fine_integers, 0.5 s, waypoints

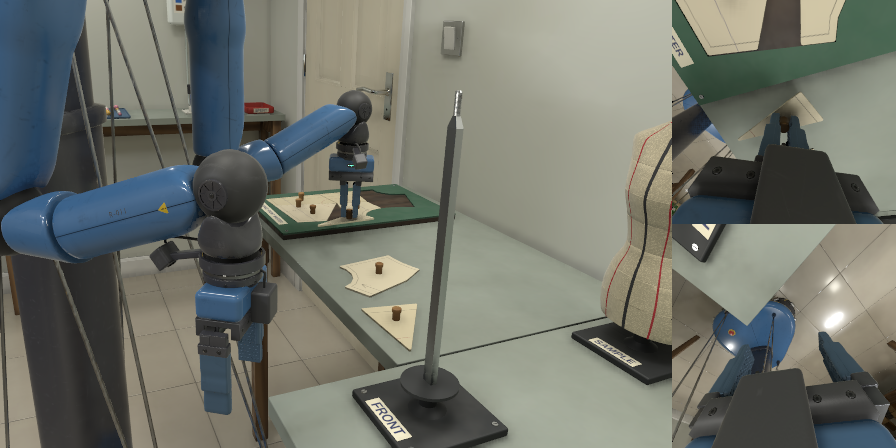R 260 -240 73, 0 0 -100, 0 -100 0, 94. L 278 424 69, 0 0 -100, 99 16 0, 14. Base. Camera 470 -786 456, -17 93 -32, 98 19 3
25977,-24024,7296,-31415,1,4,9400,27817,42446,6923,-20311,-23936,4,1423,0,0,0

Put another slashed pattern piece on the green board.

25971,-24042,7250,-31416,2,2,9400,25879,47163,6923,-27724,-14659,18,23,-32,18,1
